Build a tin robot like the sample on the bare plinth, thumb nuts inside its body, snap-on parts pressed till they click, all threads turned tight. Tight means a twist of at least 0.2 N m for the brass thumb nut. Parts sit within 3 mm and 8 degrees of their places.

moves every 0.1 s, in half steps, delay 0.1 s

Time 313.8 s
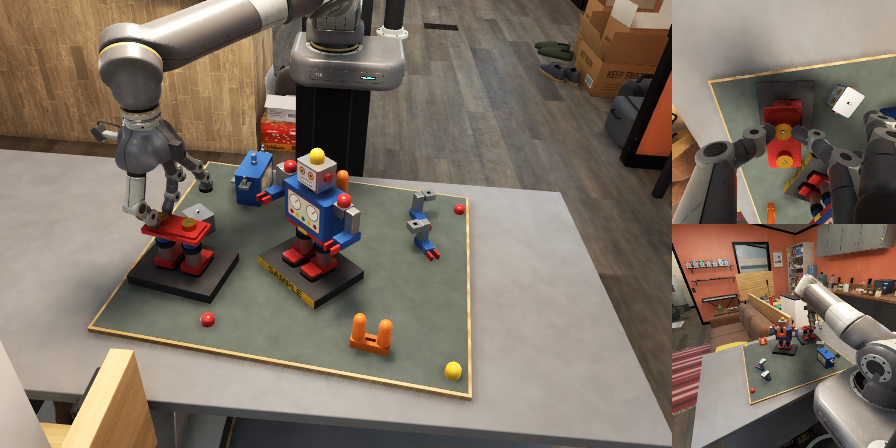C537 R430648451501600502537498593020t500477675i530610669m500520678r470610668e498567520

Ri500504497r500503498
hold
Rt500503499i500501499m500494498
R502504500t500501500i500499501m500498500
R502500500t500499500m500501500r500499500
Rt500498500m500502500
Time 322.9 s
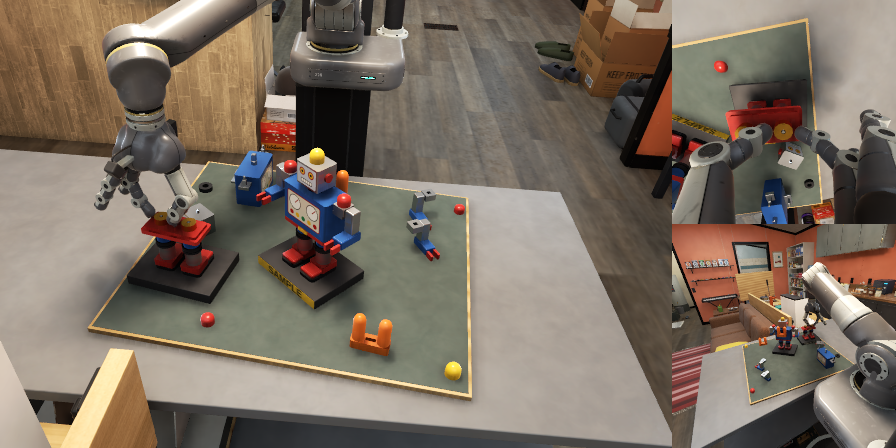C537 R430649451498600501408498540030t500472675i530606672m500525677r470604673e493557525

Rt500499501i500513491m500501501r500509494
Ri500513490r500516488
Ri500508493m500501500r500510492
Rr500507494
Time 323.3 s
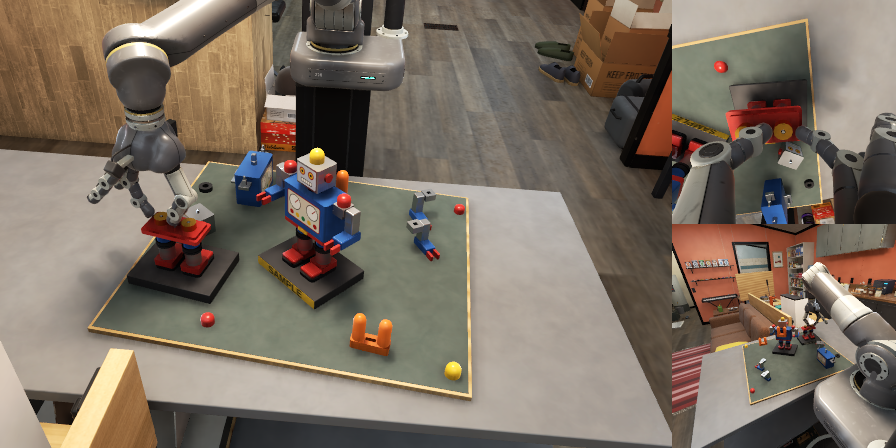C537 R430649451498600501408498540031t500472676i530619662m500526678r470617664e493557525

Rt500499500i500505496r500504496
Rt500504500i500506495m500496500r500504496
Rt500505500m500495500r500504497
R500502500
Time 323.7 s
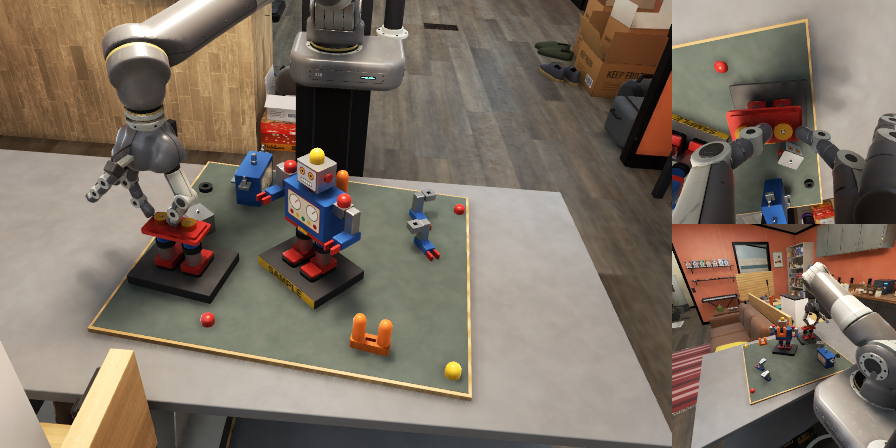C537 R430649451498600501408498540029t500473676i530623659m500525678r470623658e493557525

Rt500501500m500495500
Rm500499500
Rt500508497i500498502m500487495r500498502
Rt500517494i500495505m500476490r500494505
Rt500524490i500492507m500467484r500492507
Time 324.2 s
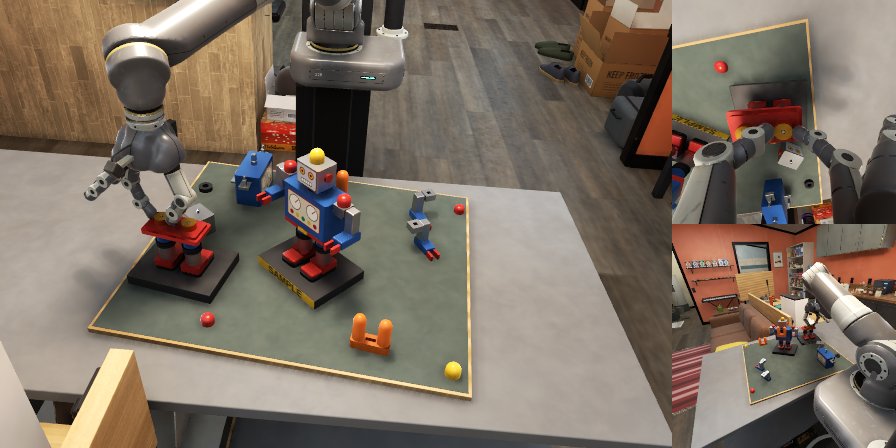C537 R430649451498600501408498540022t500475675i530624658m500521677r470624657e493557525

R500502500t500522491i500492507r500492506
Rt500522491i500492506r500492506
Ri500491506r500492506
R500502500502502500500i500493505r500492505
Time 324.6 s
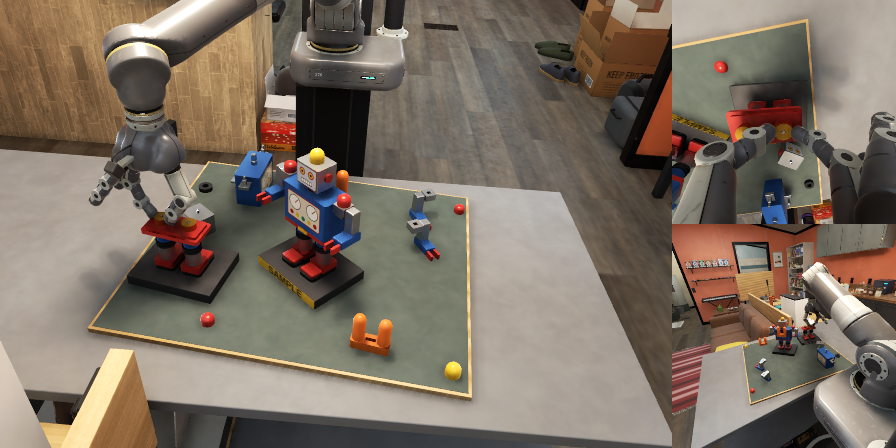C537 R430649451498600501408498540019t500477675i530614666m500520677r470614666e493557525

R500504500502518500500i500492505r500492505
R500506500500538500500i500492505r500493505
R500506500500546500500i500494503r500492505
R500506500500542500500i500495502r500495503
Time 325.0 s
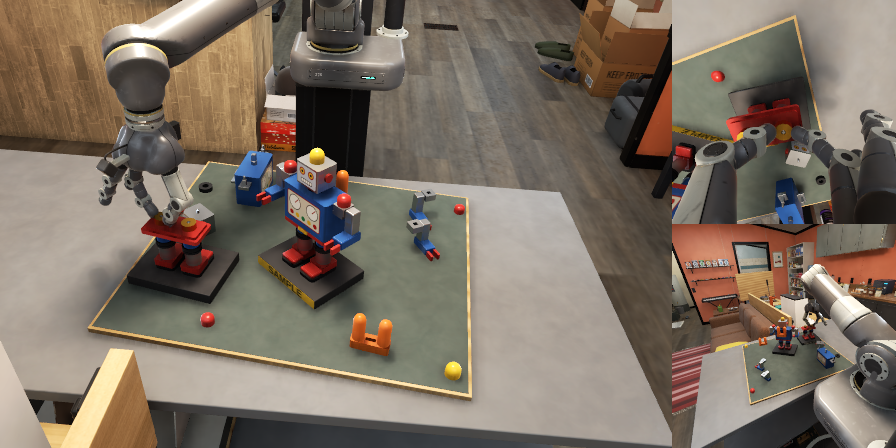C537 R430649451498600501417498556018t500478675i530604672m500520677r470606671e493558524

R500508502500526500500t500519493i500496502m500470486r500501499
Rt500514495i500496502m500478491r500502499
R504514499502502498500
hold
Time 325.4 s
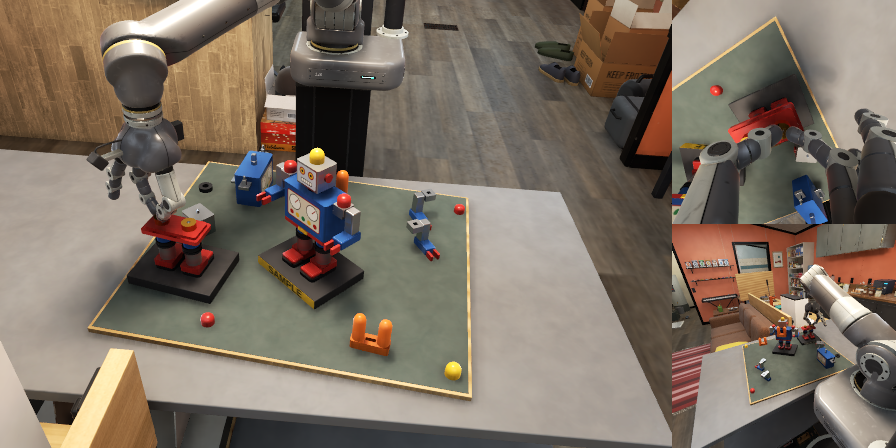C537 R429648451498600501427498568004t500486672i530599674m500513675r470604673e494559523

Rt500509496m500481491r500502499
R504514499502494500500i500501499r500503498
R504510499502462500500t500504499i500507496m500488495r500507495
R504506499502432500500t500493502i500516490m500502501r500508494
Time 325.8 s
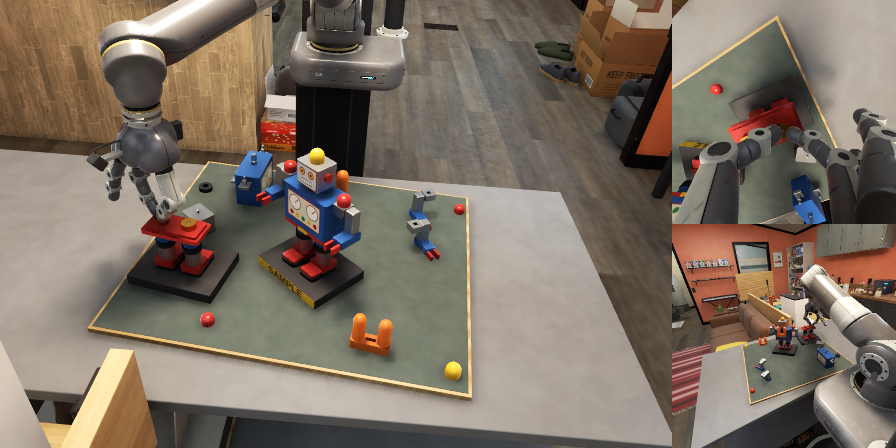C537 R429648451498600501424498565005t500485672i530599675m500513675r470606672e493559523

R504506499500448500500t500487503i500520487m500512503r500517487
R504508499500480500500t500485503i500516489m500515503r500513490
R504510501t500483504i500512491m500514503r500511491
Rt500484504i500507494m500506501
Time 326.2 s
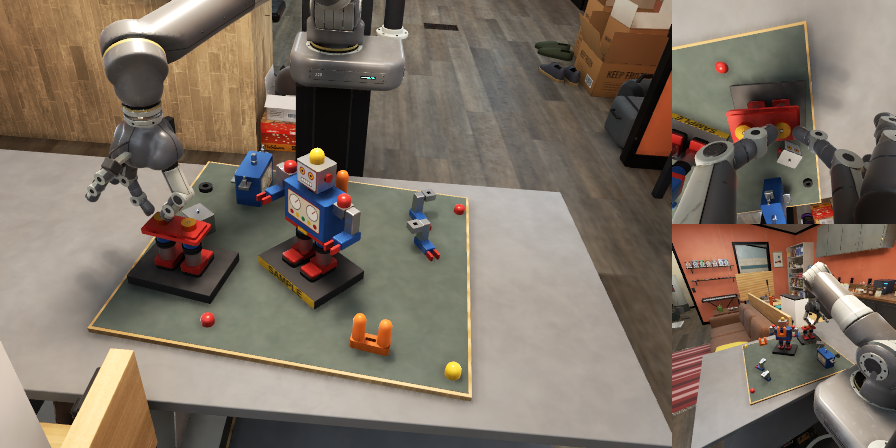C537 R430648451498600501408498540024t500477674i530619662m500524678r470621660e492557525

Rt500492502m500501500
Rt500498501i500502498
hold
hold
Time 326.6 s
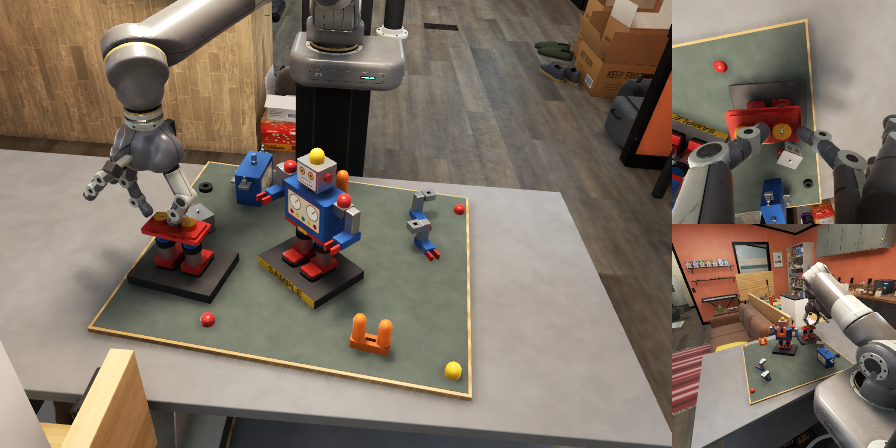C537 R430649451498600501408498540035t500469676i530624657m500527678r470624657e492557525

hold
Rt500499500
hold
Rt500500501
Rt500500501
Rt500500501
Rt500505500m500496500
R500502500t500507499m500495500
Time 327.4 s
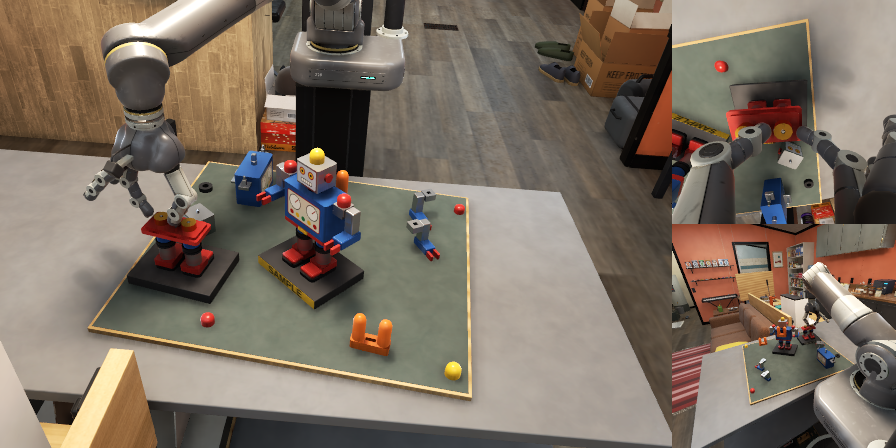C537 R430648451498600501408498540034t500470677i530624657m500527678r470624657e492557525

R500504500t500507499m500495500
R500504500t500507499m500495500
Rt500501500m500495500
Rt500508497i500498502m500488495r500498502
Rt500516493i500494505m500475489r500493506
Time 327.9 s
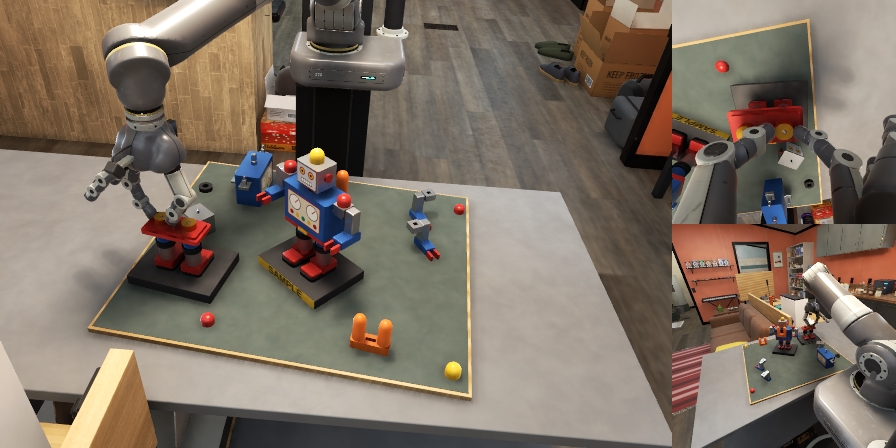C537 R430649451498600501408498539023t500476676i530624657m500522679r470624657e492557525

Rt500523490i500493506m500466483
Ri500492506m500468485r500492506
Rt500522491i500492506m500468485r500492506
Ri500492506r500492506
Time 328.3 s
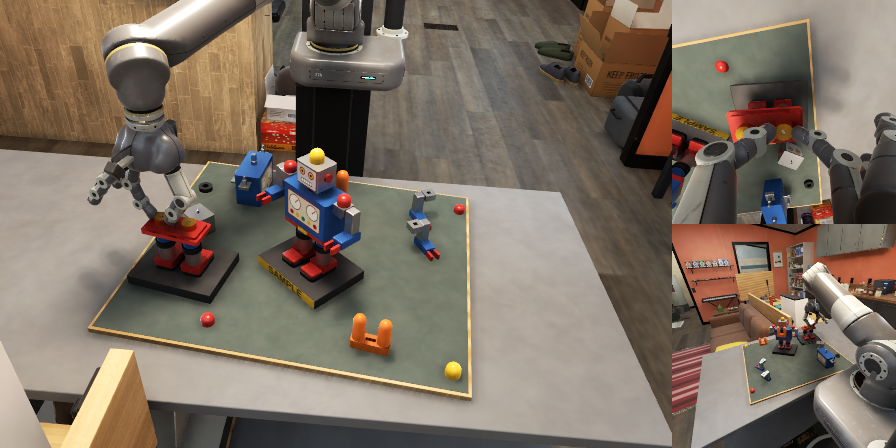C537 R430649451498600501408498539020t500477675i530616663m500520677r470616664e492557525

R500502500500504500500i500492505r500492505
R500504500500520500500i500492505r500492505
R500506500500536500500i500492505r500492505
R500506500500544500500i500492505r500492505
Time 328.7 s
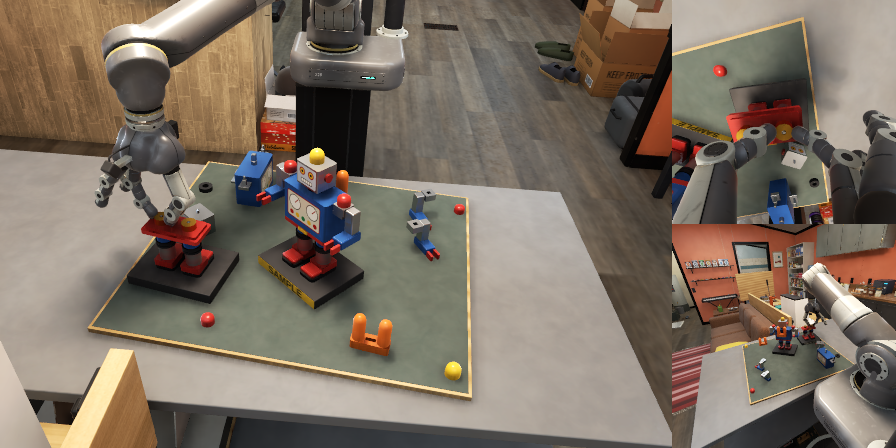C537 R430649451498600501413498548020t500478675i530607670m500520677r470607670e492557524

R500506502502544500500i500492504r500493504
R500506502502528500500i500493504
R500508502
Rt500516493i500497501m500475489
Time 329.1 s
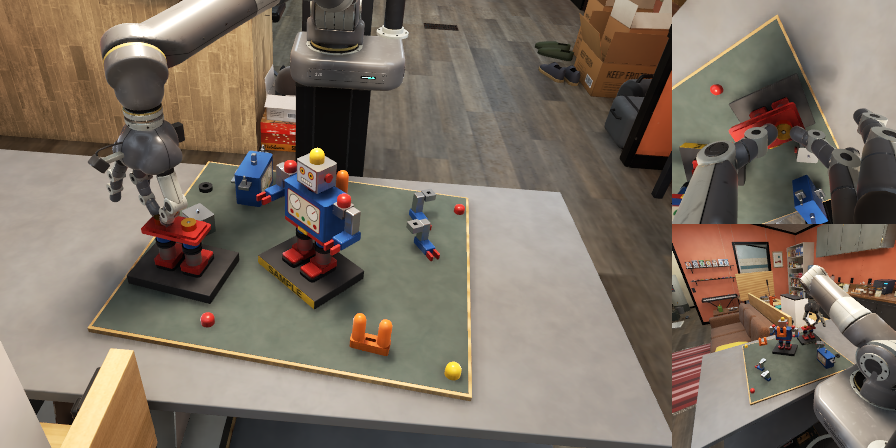C537 R430648451498600501427498568010t500481674i530598675m500515675r470599675e493559523

Rt500508497i500499500m500482492
R504514499502494500500i500502499r500500499
R504510499502460500500t500503499i500509495m500489495r500507496e500500500
R504504499502430500500t500493502i500517490m500503500r500516490
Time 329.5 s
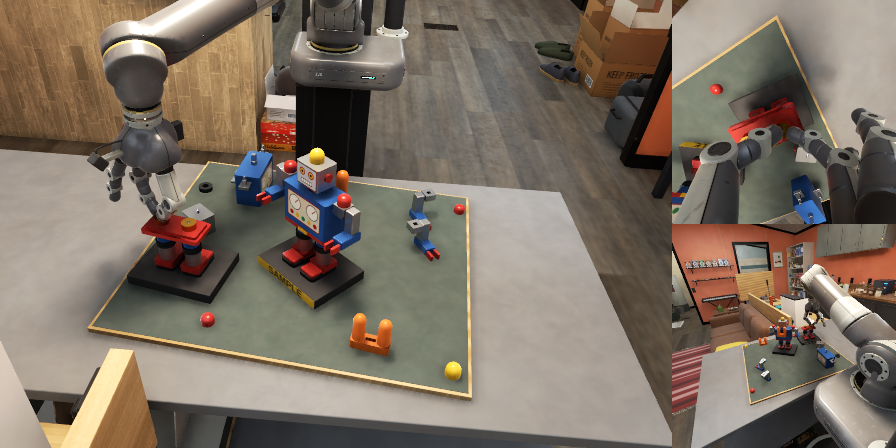C537 R429648451498600501424498565005t500486672i530597675m500514675r470598675e493559524

R504506499502448500500t500486503i500516490m500512502r500523485
R504508499500480500500t500485504i500516489m500514503
Rt500483504i500513491r500512491
R506510499t500482505i500510493m500505502
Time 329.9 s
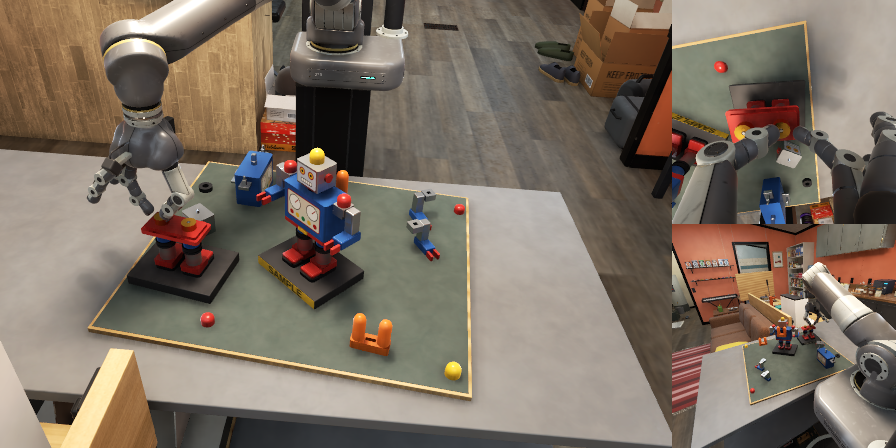C537 R429647451498600501408498539021t500480673i530616663m500525677r470621660e492557525

Rt500487503i500506495m500501500
Rt500497501r500502498
Ri500502498
hold
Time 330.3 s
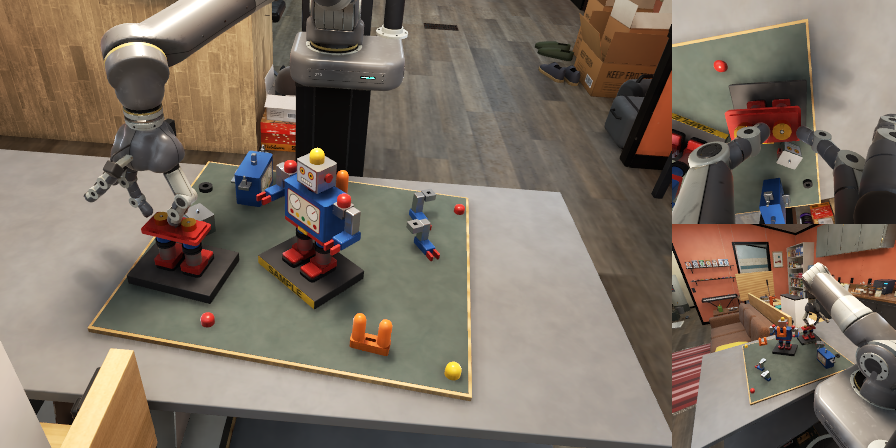C537 R430649451498600501408498539035t500469676i530622660m500527678r470623659e493557524

Ri500504496r500503497
Rt500499500
hold
Ri500504496
hold
Rt500503500i500503497m500497500r500503498
Rt500505500m500496500
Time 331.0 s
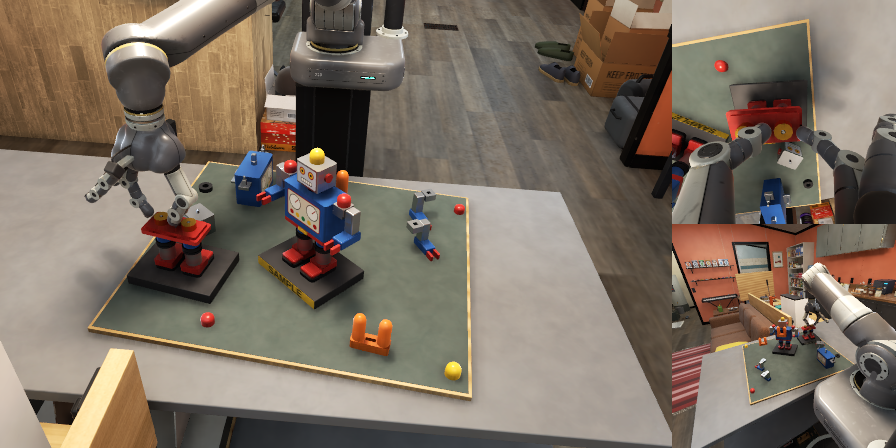C537 R430649451498600501408498539033t500470676i530622660m500527678r470622659e493557524

R500502500m500496500
Rt500505500m500496500
Rt500505500m500496500
Rt500505500m500496500
Rt500507497i500502498m500489496r500498502
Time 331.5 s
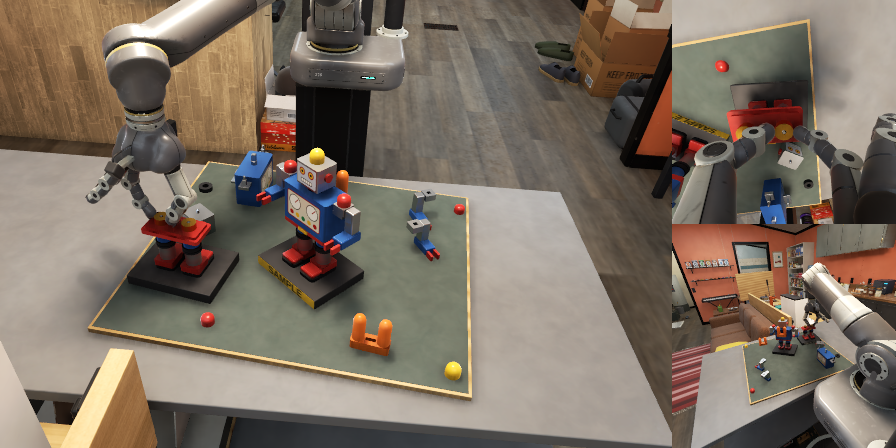C537 R430649451498600501408498539023t500476676i530621660m500523678r470625657e493557524

Rt500515494i500499501m500476490r500493506
Rt500522490i500495504m500467483
Rt500521491i500493505m500468485r500492506
Rt500522491i500492506m500468485r500492506
R500502500500504500500i500492506r500492506
